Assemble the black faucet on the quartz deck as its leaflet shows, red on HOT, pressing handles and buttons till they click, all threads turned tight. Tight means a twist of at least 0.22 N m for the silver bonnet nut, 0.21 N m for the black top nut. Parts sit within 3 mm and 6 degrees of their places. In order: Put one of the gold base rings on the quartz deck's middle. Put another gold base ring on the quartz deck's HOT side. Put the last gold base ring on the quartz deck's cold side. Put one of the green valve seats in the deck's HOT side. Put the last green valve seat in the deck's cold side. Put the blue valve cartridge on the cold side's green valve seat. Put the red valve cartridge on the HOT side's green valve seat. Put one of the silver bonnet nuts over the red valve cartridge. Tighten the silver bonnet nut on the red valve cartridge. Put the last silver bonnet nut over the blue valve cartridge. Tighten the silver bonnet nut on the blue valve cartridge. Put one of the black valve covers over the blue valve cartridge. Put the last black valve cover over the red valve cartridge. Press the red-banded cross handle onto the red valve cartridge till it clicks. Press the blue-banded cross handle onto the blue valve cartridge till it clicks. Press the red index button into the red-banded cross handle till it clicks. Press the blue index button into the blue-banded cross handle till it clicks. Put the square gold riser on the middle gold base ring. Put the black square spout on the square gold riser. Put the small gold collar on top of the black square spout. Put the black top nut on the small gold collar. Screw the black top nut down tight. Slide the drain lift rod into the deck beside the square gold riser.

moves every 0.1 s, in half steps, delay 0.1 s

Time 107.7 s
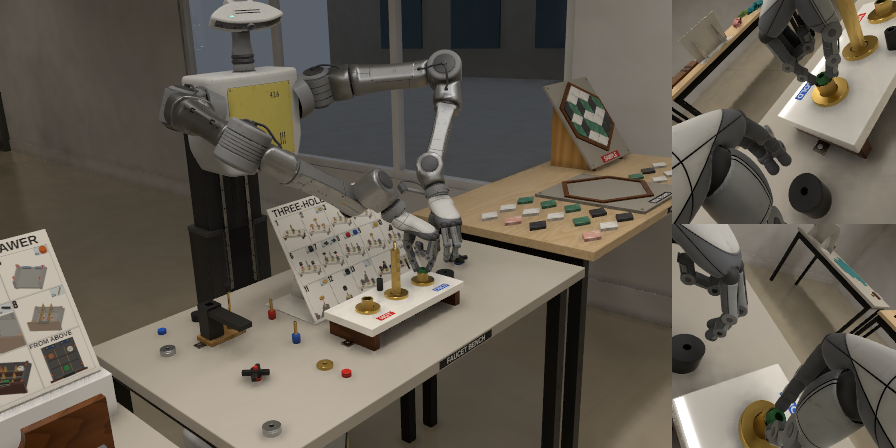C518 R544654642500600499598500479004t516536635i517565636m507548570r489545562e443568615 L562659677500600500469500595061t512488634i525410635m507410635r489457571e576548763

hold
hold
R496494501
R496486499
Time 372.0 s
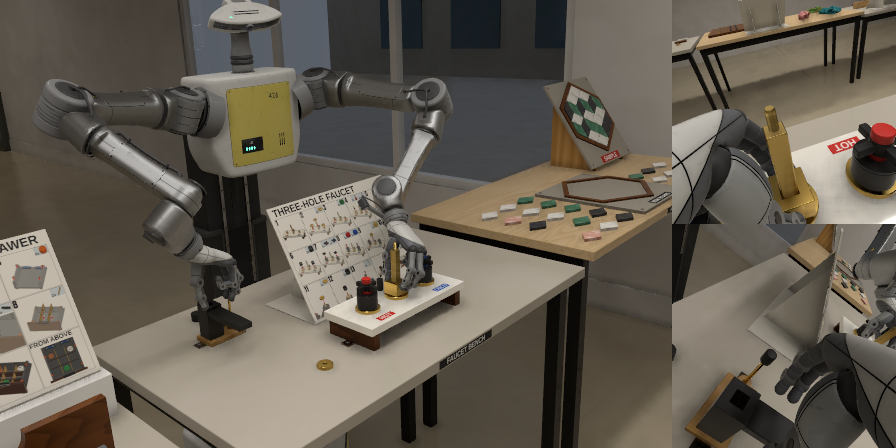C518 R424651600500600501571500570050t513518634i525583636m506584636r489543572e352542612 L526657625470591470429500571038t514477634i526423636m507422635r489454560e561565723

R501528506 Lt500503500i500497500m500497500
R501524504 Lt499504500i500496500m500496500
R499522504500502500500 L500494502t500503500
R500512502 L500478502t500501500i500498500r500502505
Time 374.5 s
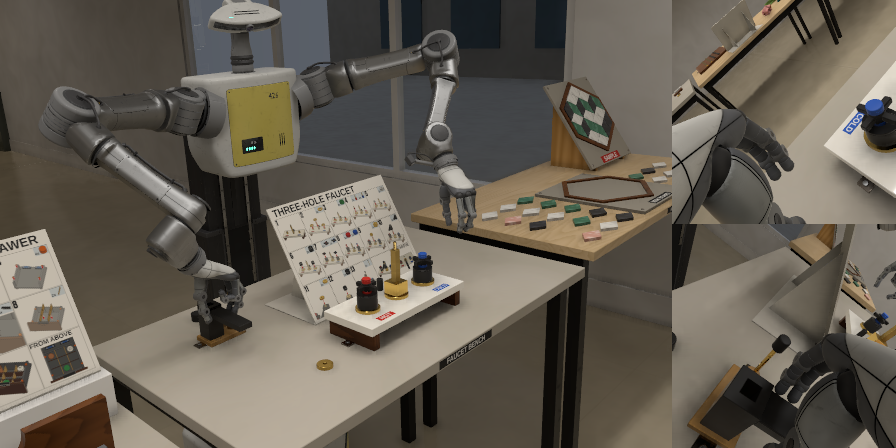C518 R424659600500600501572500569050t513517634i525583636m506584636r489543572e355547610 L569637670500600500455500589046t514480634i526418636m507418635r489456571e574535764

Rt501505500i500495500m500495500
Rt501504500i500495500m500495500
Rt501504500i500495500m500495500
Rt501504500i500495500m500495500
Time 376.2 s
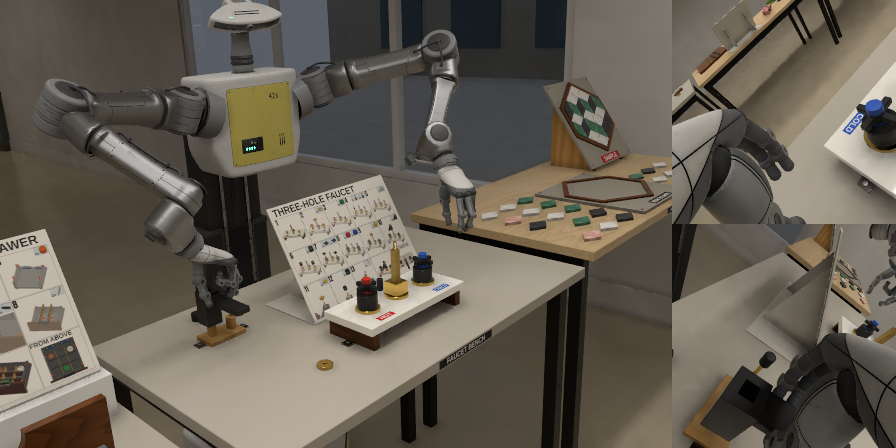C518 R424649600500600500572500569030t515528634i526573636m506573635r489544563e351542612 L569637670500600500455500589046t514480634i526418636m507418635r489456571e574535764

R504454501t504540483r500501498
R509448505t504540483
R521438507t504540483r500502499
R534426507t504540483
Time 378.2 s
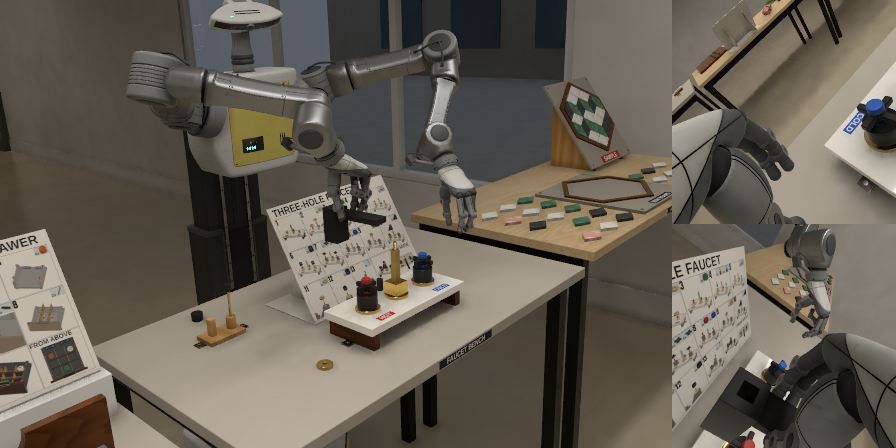C518 R503607608499600501572500570029t515528634i526573636m508574635r489547560e403529605 L569637670500600500455500589046t514480634i526418636m507418635r489456571e574535764

R605498513t504540483e609524521
R604496514t504540483
R599496512t504540483
R583500511t504540483
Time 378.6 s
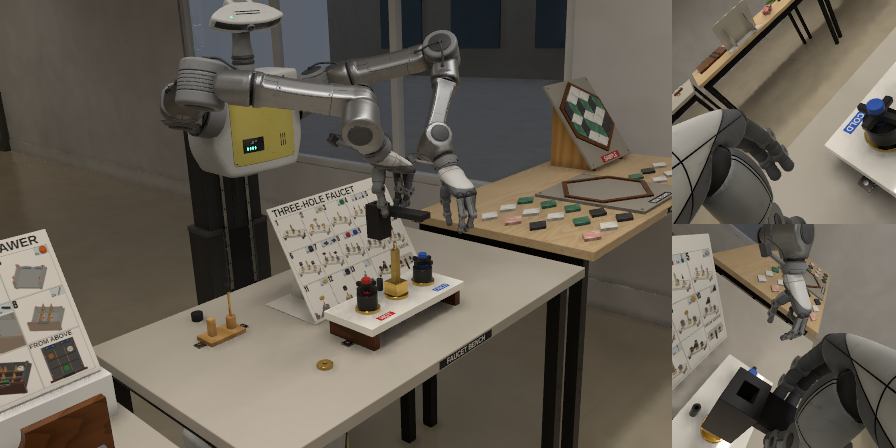C518 R527607611499600501572500570029t515528634i525573636m508574635r489547560e426533609 L569637670500600500455500589046t514480634i526418636m507418635r489456571e574535764

R558506509t504540483
R531512503t504540483e548520521
R508518501t504540483e522516511
R498514500t504540483
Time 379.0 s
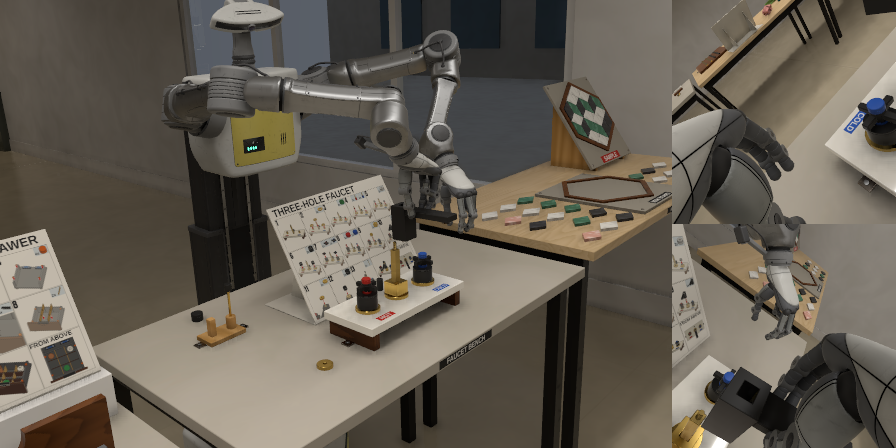C518 R539609612499600501572500570029t515528634i525573636m508573635r489547560e440539615 L569637670499600500455500589046t514480634i526418636m507418635r489456571e574535764

R494506499t504540483
Rt504540483
Rt504540483
Rt504540483
Rt504540483
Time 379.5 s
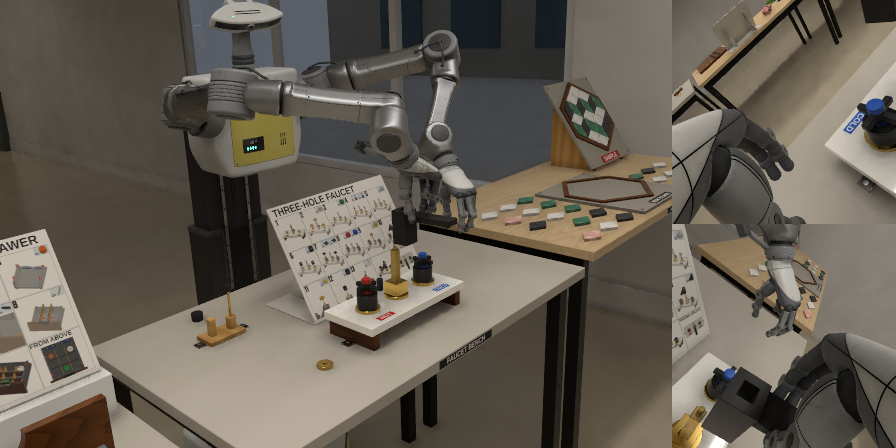C518 R538611612500600501572500570029t515528634i525573636m508573635r489547560e441540614 L569637670499600500455500589046t514480634i526418636m507418635r489456571e574535764

Rt504540483i498478492
R492496499t504540483
Rt504540483
R494494501t505540483
Rt505540483
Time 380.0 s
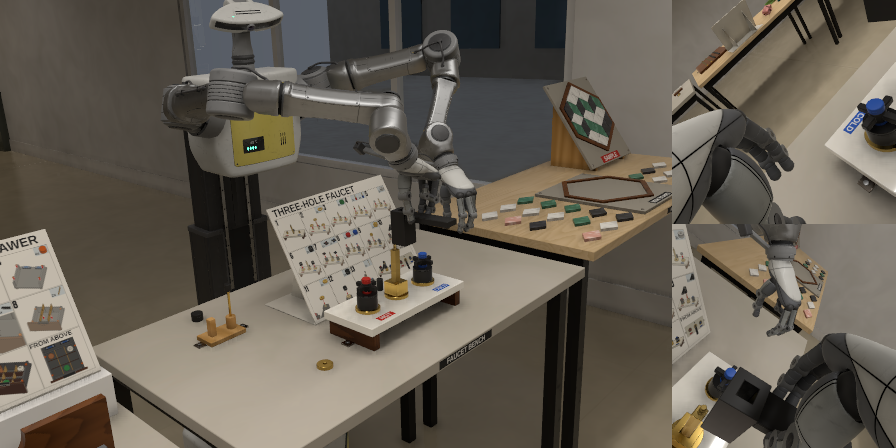C518 R538612612500600501572500569029t515528634i526573636m508574635r489547560e440540614 L569637670500600500455500589046t514480634i526418636m507418635r489456571e574535764

Rt505540483
Rt505540483
R487496510500502500500t505540483
R475496522t505540483
R472498525t505540483
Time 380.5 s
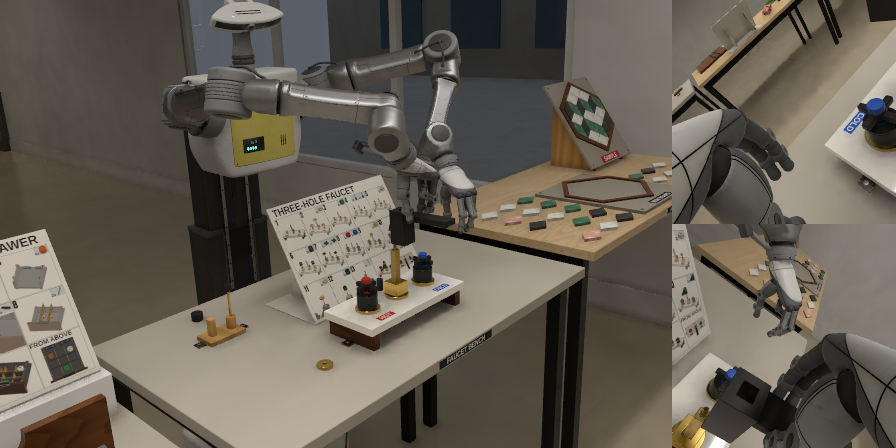C518 R537612613500600500573500569029t515528634i526573636m508574635r489547560e439539614 L569637670499600500455500589046t514480634i526418636m507418635r489456571e574535764

R473502523500502500500t505540483
R482512515t505540483
R493522507t505540483e508516501
R498520502t505540483e515516504
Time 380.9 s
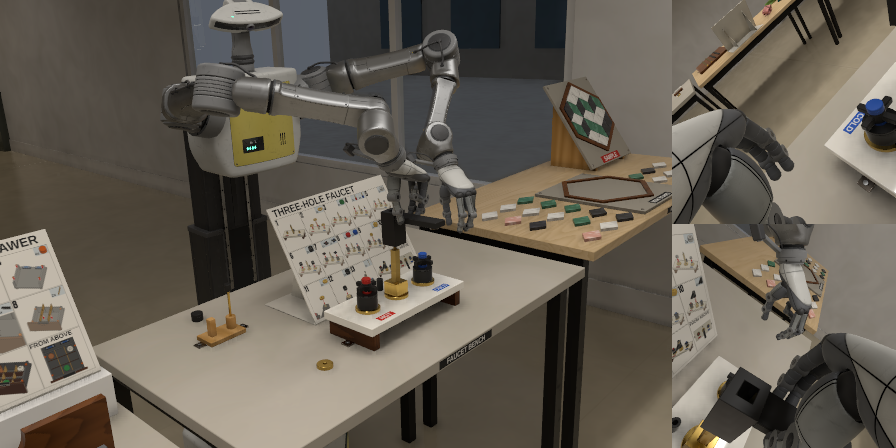C518 R533614617500600500573500568029t515527634i526573635m508574635r489547560e434537612 L569637670500600500455500589046t514480634i526418636m507418635r489456571e574535764

R498512500t505540483
R496504501t505540483
R494502503t505540483
Rt505540483
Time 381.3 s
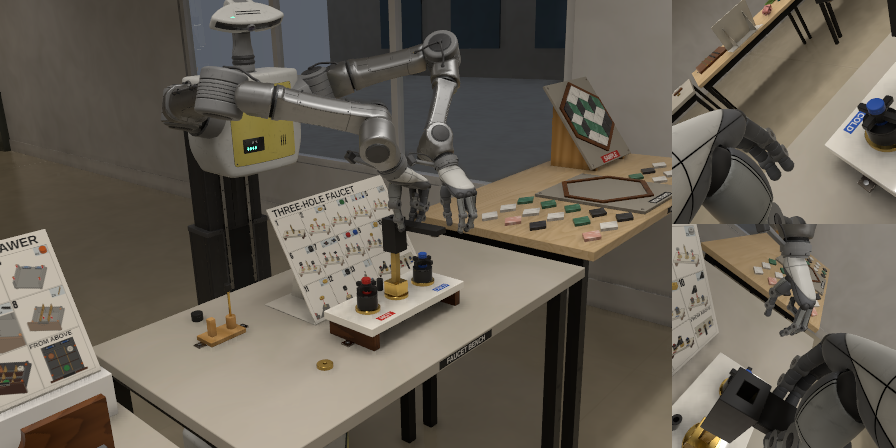C518 R533618617500600500573500568029t515527634i526573635m508574635r489547560e435539612 L569637670499600500455500589046t514480634i526418636m507418635r489456571e574535764

Rt505540483
Rt505540483
Rt505540483
R496496501t505540483
R496512501t505540483
R496530503t505540483
R496544503t505540483
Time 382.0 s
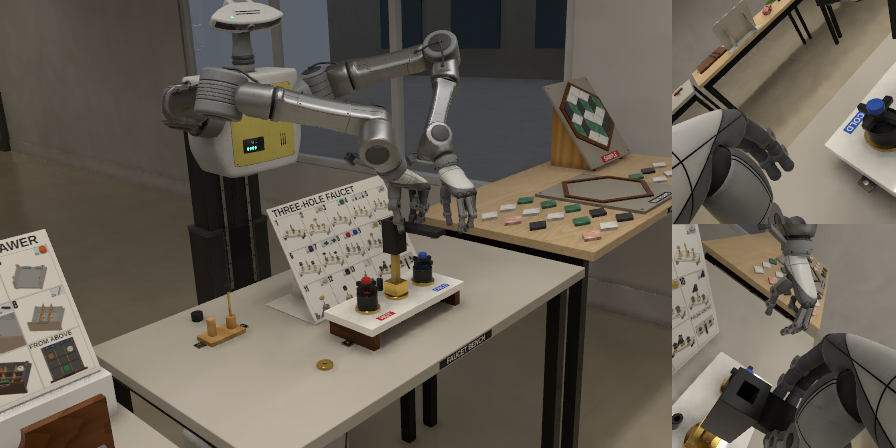C518 R533619617500600500573500568029t515527634i526573635m508574635r489547560e435540611 L569637670500600500455500589046t514480634i526418636m507418635r489456571e574535764

R496548501t505540483e516538501
R496548503t505540483e517536503
R497546505t506540483e515538504
R494536503t506541483e511530504
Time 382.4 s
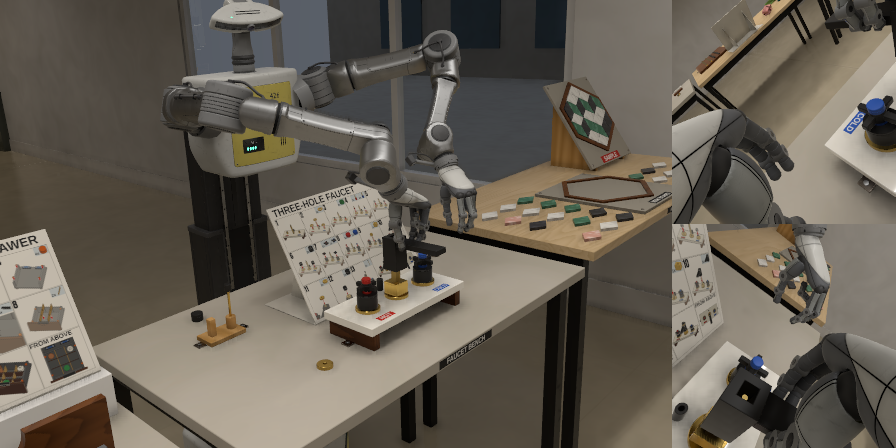C518 R533630617500600501573500568029t515527634i526573635m508573635r489547560e437547611 L569637670500600500455500589046t514480634i526418636m507418635r489456571e574535764

R494524503t506541483
R495510505t506541483
R495502505t506541483
Rt506541483
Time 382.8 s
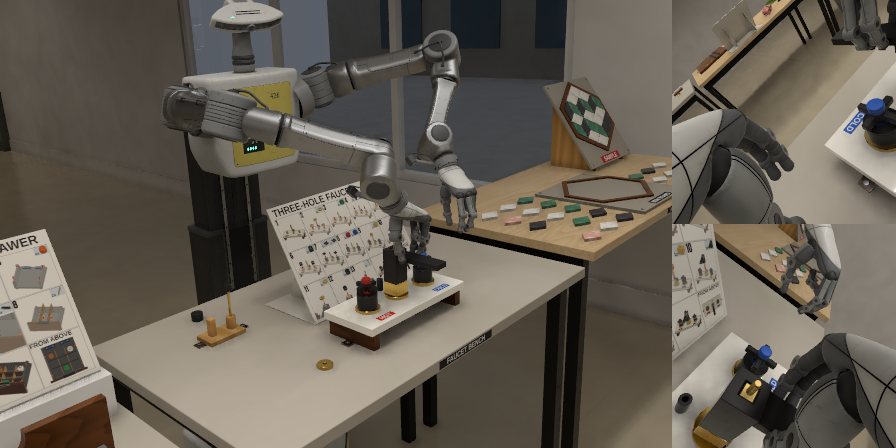C518 R533637617500600500573500568029t515527634i526573635m508573635r489547560e438551612 L569637670500600500455500589046t514480634i526418636m507418635r489456571e574535764

Rt506541483
R495498505t505535486i498482494m498482493
Rt502516496i499492498m499492498
Rt500499500i500501500m501500500
Rm501501500
R494498503i500501500
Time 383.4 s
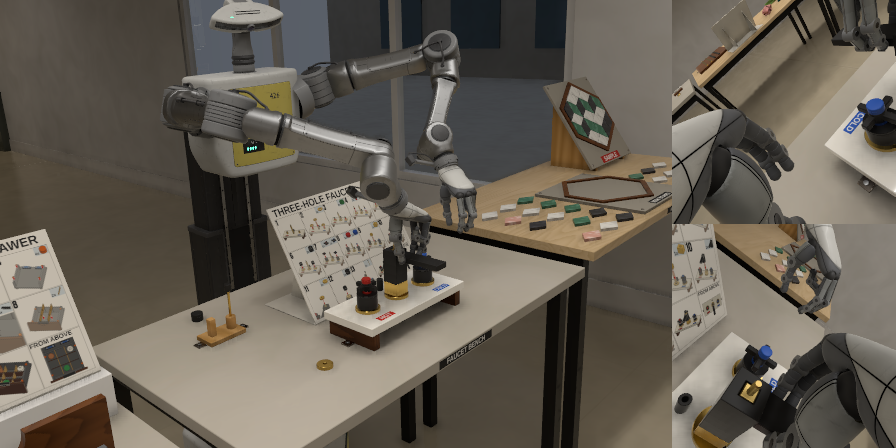C518 R533637617500600500573500568033t514525634i526574636m508574636r489547560e438551612 L569637670500600500455500589046t514480634i526418636m507418635r489456571e574535764

Rt500501500i500501500m500501500
Rt500499500i500502500m500502500
Rt499495500i500506500m500506500r500499502
Rt499492499i500508499m499508499r500498506
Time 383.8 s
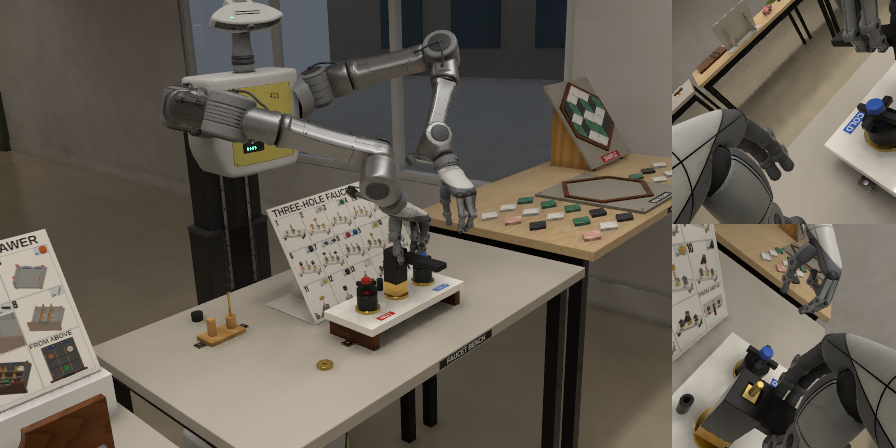C518 R533637617500600501573500568036t514524634i526576636m508577636r489547560e438551612 L569637670500600500455500589046t514480634i526418636m507418635r489456571e574535764

Rt499495500i500505500m499505500r500497507
Rt500499500m499501500r500498507
Rr500499505
R496496501
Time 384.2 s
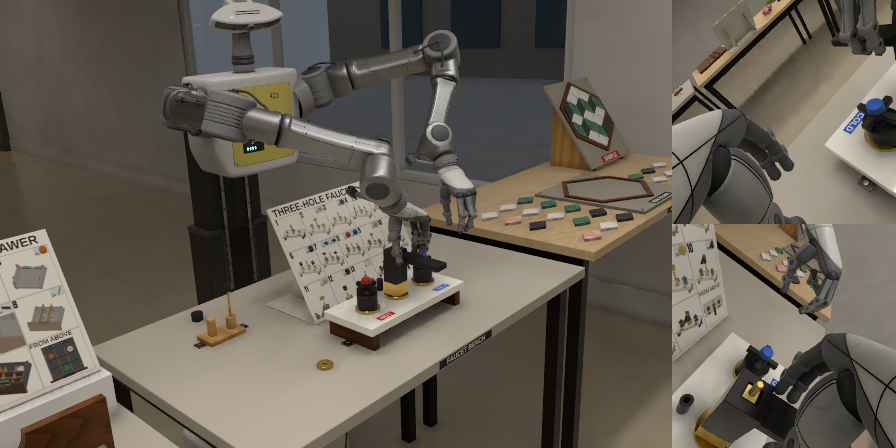C518 R533637617500600501573500568047t513519634i526582636m507582636r489544568e438551612 L569637670500600500455500589046t514480634i526418636m507418635r489456571e574535764

R496482501r500500502
R496464501
R482462489500506500500
R463474474500514500500e467476487
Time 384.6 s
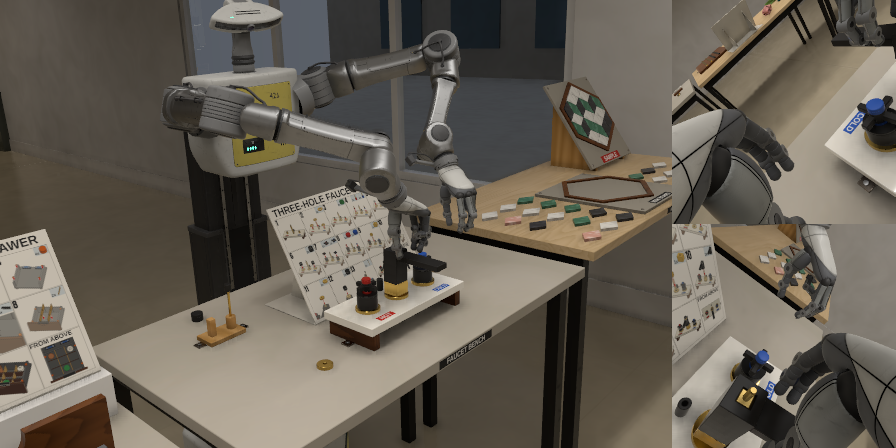C518 R532632617500600500573500568046t513519634i526582636m507582635r489544571e437549611 L569637670499600500455500589046t514480634i526418636m507418635r489456571e574535764

R442486453500522500500e450472482
R425494437500528500500e434474478
R418498430500530500500e428478479
R418496432500532500500e430480483
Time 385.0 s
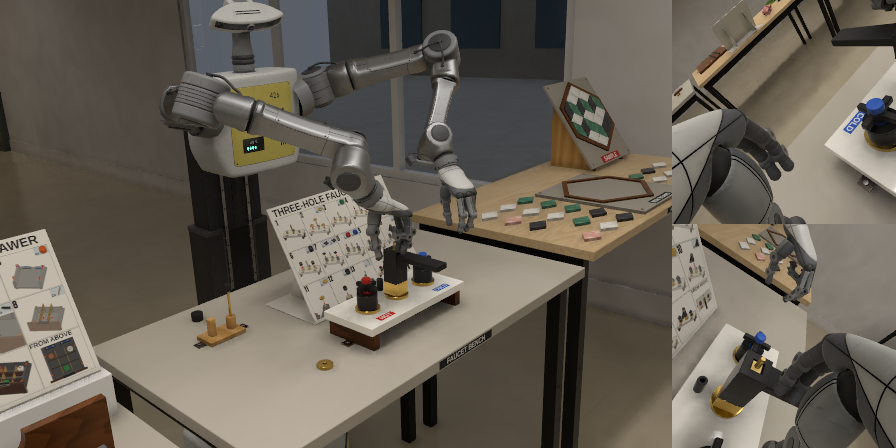C518 R519630606500600500584500554046t513519634i526582636m507582635r489544571e425541607 L569637670499600500455500589046t514480634i526418636m507418635r489456571e574535764

R418500432500532500500e431482487
R418504434500532500500e438486490
R421516436500530500500e446494493
R423532438500528500500
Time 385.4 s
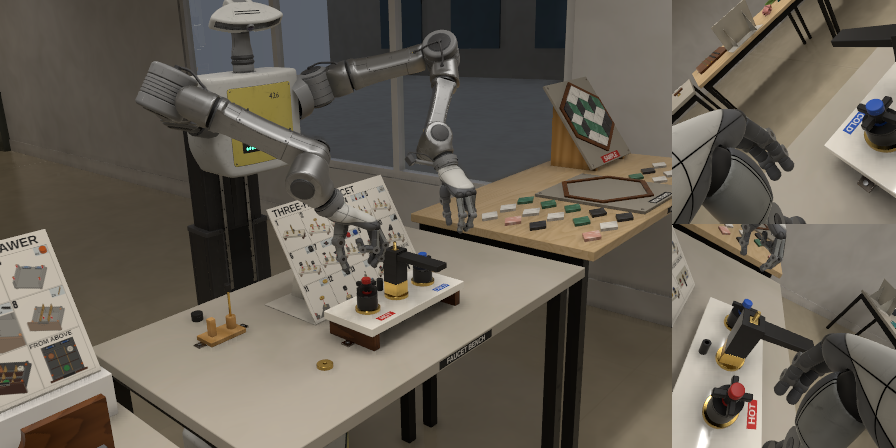C518 R502631591500600501595500531046t513519634i526582636m507582635r489544571e409536604 L569637670500600500455500589046t514480634i526418636m507418635r489456571e574535764

R432552444500526502500
R441570451498524502500
R449582460498520500500
R458588468498516500500e501556492
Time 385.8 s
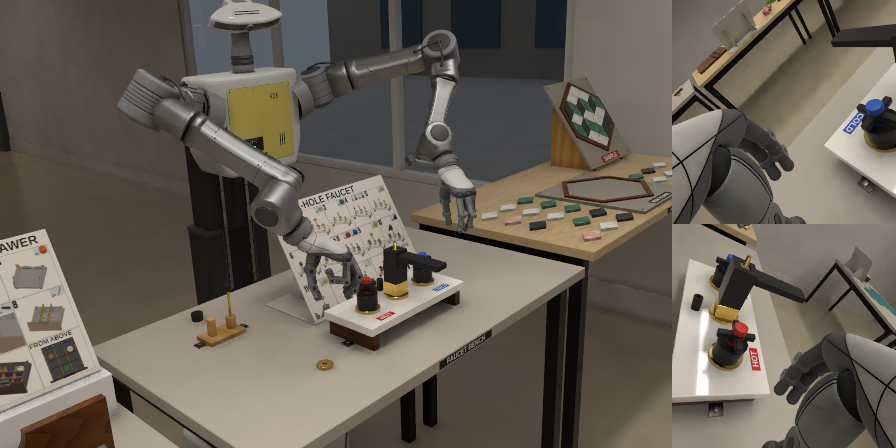C518 R487644579500600501599500513046t513519634i526582636m507582635r489544571e400539603 L569637670500600500455500589046t514480634i526418636m507418635r489456571e574535764

R463588472498514500500e503562493
R466584475498514500500e501562496
R470566479500510500500e502556498
R479546485500508498500
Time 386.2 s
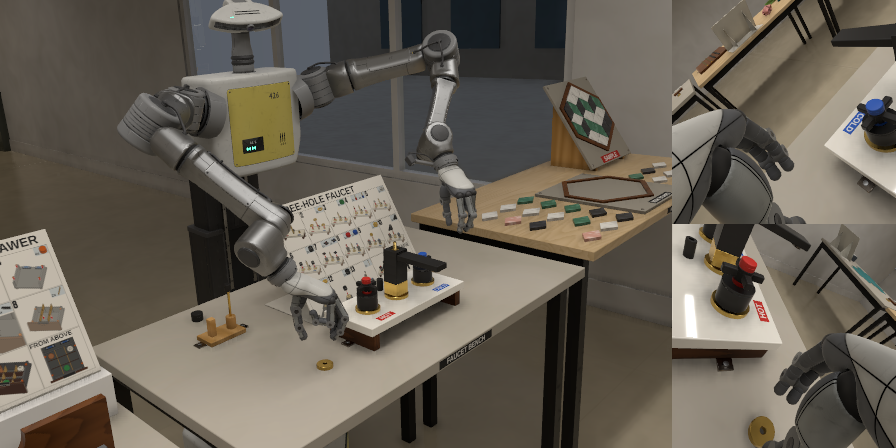C518 R479663572499600501600501502046t513519634i526582636m507582635r489544571e399551601 L569637670500600500455500589046t514480634i526418636m507418635r489456571e574535764

R489524496
hold
R498498502498500500500
hold
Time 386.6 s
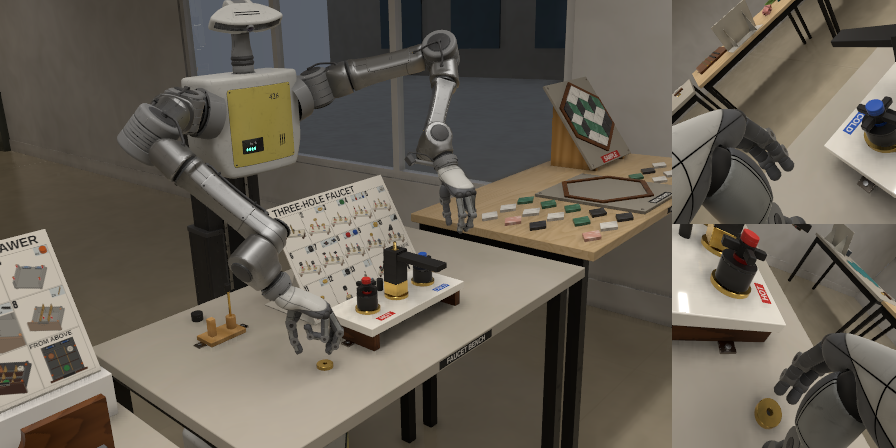C518 R477668570500600501600500499046t513519634i526582636m507582635r489544571e398556601 L569637670500600500455500589046t514480634i526418636m507418635r489456571e574535764

hold
Rt500498501i500503501m500497499
Rt498490502i497512502m499483489
Rt497480501i495522501m498472472
Rt496475498i494524498m500470456
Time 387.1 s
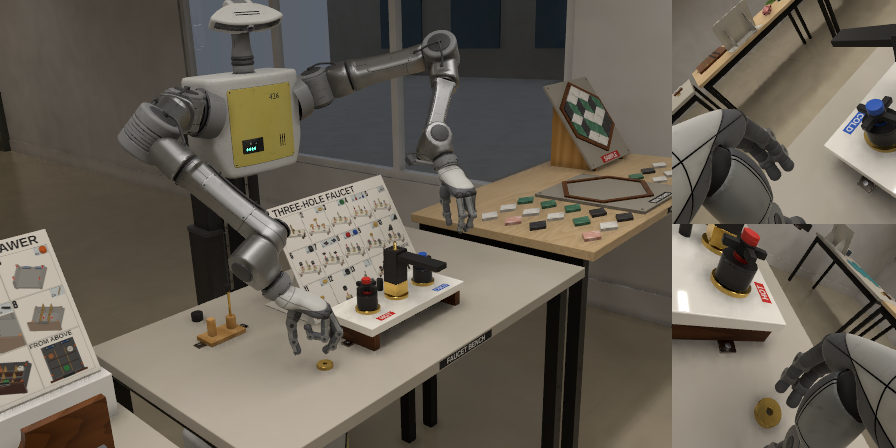C518 R477668570500600500600500499051t512513636i524590637m506570629r489544571e398556601 L569637670500600500455500589046t514480634i526418636m507418635r489456571e574535764

Rt497481497i493517496m502483459
hold
Rm500498492
Rm500500496
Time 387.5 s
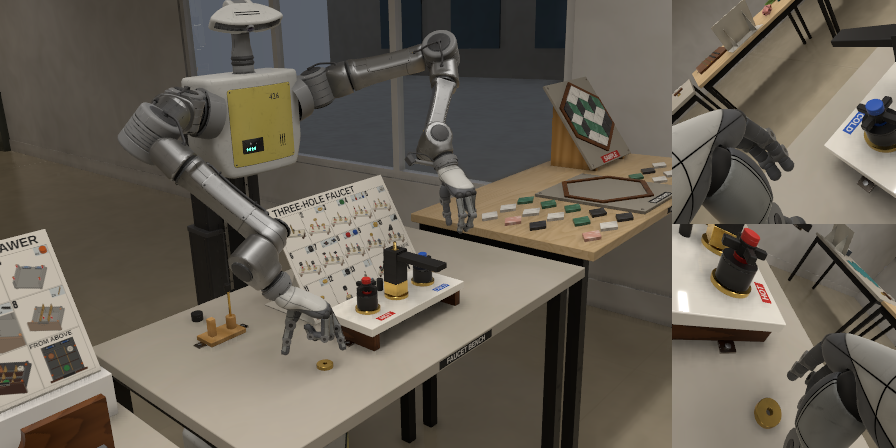C518 R477668570500600500600500499072t509491633i517611634m507547583r489544571e398556601 L569637670500600500455500589046t514480634i526418636m507418635r489456571e574535764

Rt500499500
hold
Rt500501501i500499501
R500498502t501506501i500491502
R502500502t501510501i500487502
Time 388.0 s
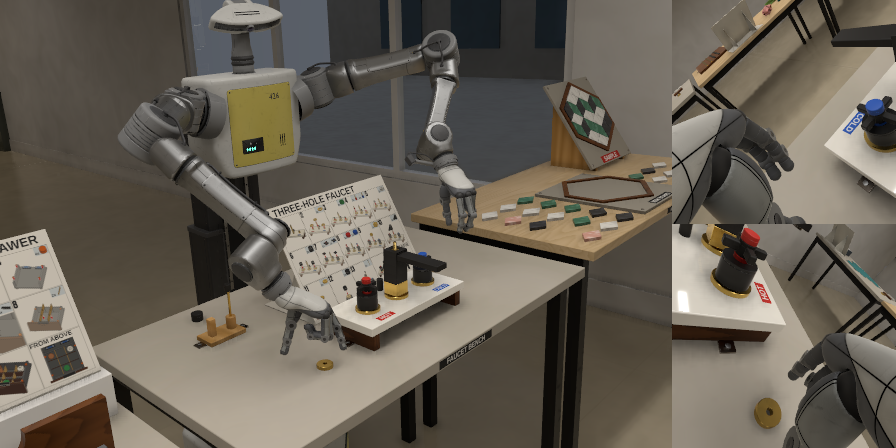C518 R478668570500600500600500499073t509490633i516612634m507547580r489544571e398556601 L569637670500600500455500589046t514480634i526418636m507418635r489456571e574535764

R503502504t502511500i500486500
R503504504t502510500i500490499
R500504502t502509498i500491495
R500502502t502509495i500491492
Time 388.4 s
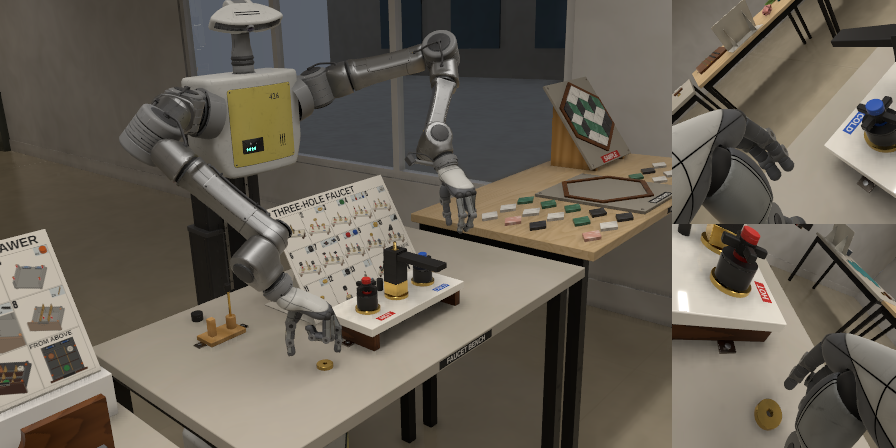C518 R478669570500600500600500499052t511503634i516596635m507547580r489544571e399557601 L569637670500600500455500589046t514480634i526418636m507418635r489456571e574535764

R503502504t502510492i500491490
R503502504t502510490i500491492
R502502502t502510493i500496496
R502502502t501503497i501496499
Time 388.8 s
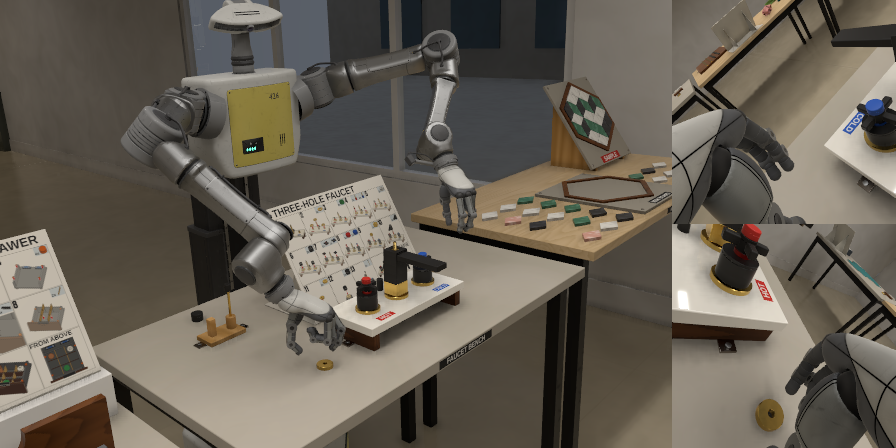C518 R479670570500600500600500499033t514516626i516583625m507547580r489544571e400558601 L569637670500600500455500589046t514480634i526418636m507418635r489456571e574535764

R502504502t500501499
R502504502i500498500
R503502504t500501499
R503502504t501504500
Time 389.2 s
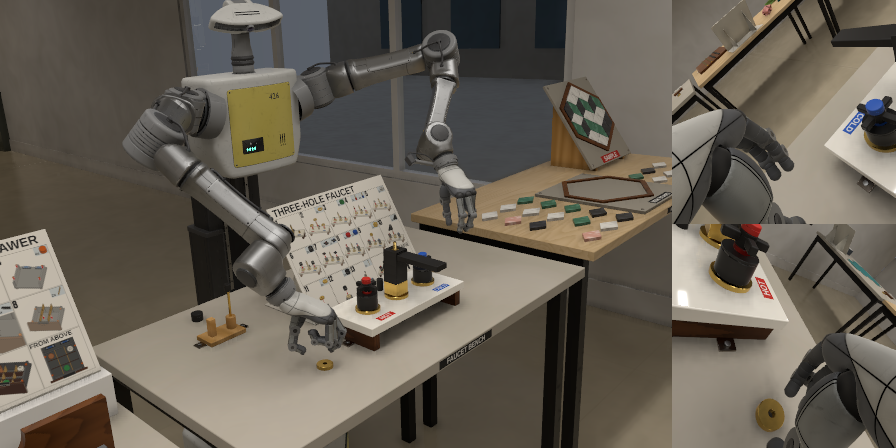C518 R479671570500600500600500499028t514519623i517579624m507547580r489544571e400560601 L569637670500600500455500589046t514480634i526418636m507418635r489456571e574535764

R503502504t500502500i501496499
R503504504t500508499i501490497m500500497r500500498
R502504502t500501500i500501500m500499500r500500501
R502502502i499504501m500500501r500500501
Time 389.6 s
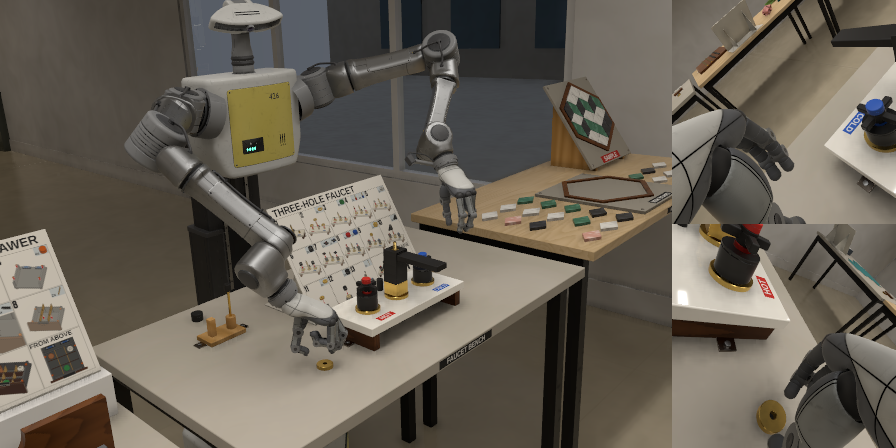C518 R480672570500600500600500499022t515523622i517575622m507547580r489544571e401561601 L569637670500600500455500589046t514480634i526418636m507418635r489456571e574535764

R502502502
R502502502
R500502502
R501502504
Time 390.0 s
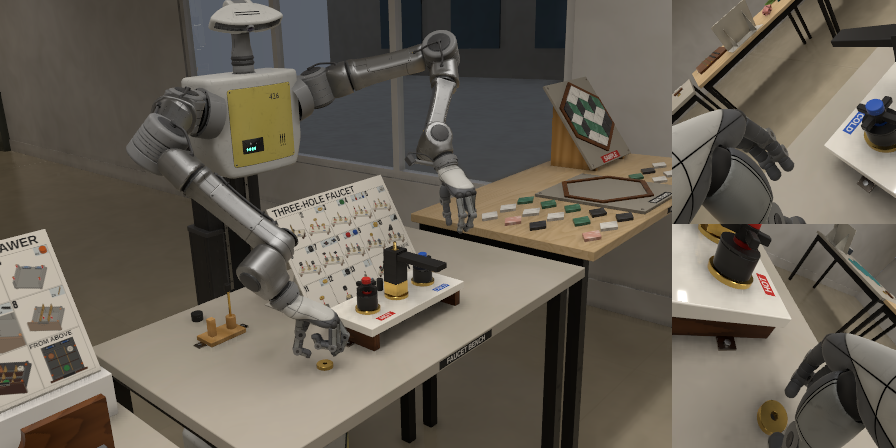C518 R481673570500600500600500499024t515523622i517579623m507547580r489544572e402562601 L569637670500600500455500589046t514480634i526418636m507418635r489456571e574535764

R503504504
R502504502
R502502502
R500502502
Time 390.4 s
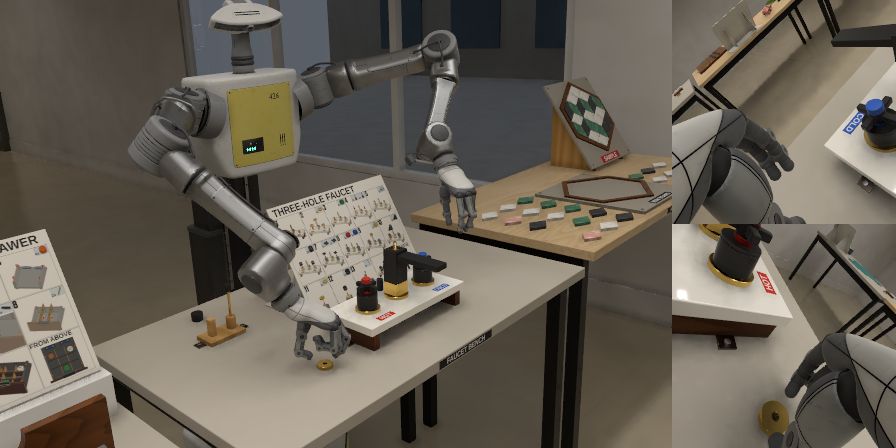C518 R482674570500600500600500499024t515523622i517579623m507547580r489544572e402563601 L569637670500600500455500589046t514480634i526418636m507418635r489456571e574535764

R501504504
R503508504
R502514502
R500520502
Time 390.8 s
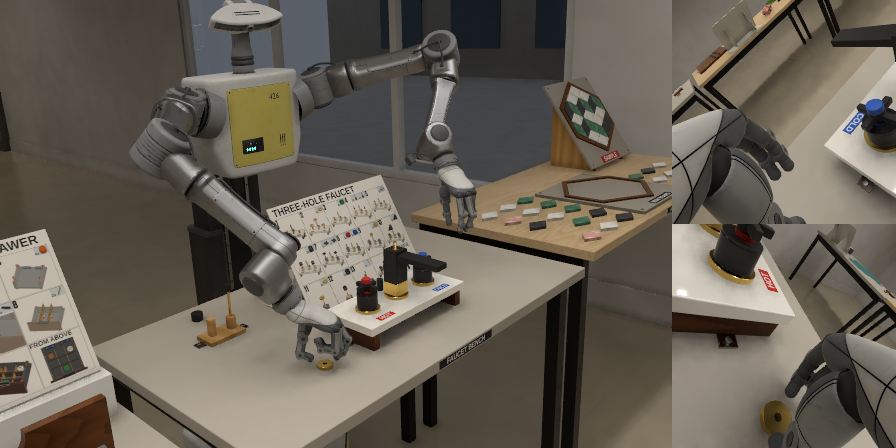C518 R482676570500600500600500499024t515523622i517579623m507547580r489544572e403565602 L569637670500600500455500589046t514480634i526418636m507418635r489456571e574535764

R498518502
hold
hold
hold
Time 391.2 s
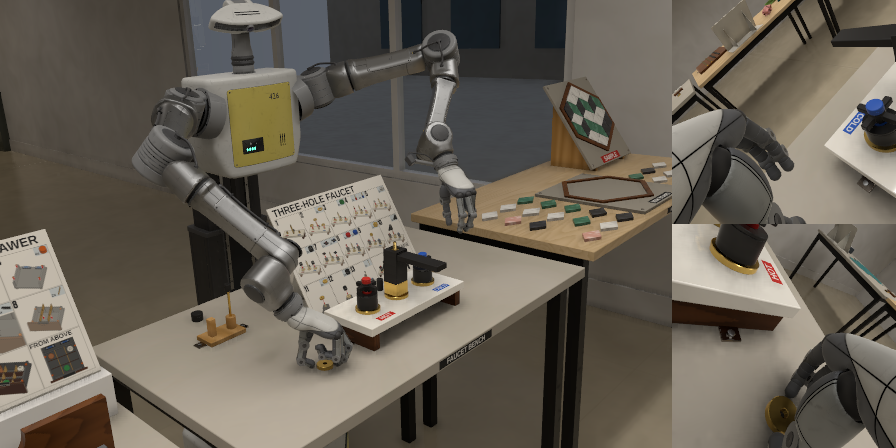C518 R482679570500600500600500499024t515523622i517578623m507547580r489544572e403568602 L569637670500600500455500589046t514480634i526418636m507418635r489456571e574535764

Rt500501500
Rt500504500i500497501
Rt501505500i501496501
Rt501505500i501495500
R498502502t501505500i501495500
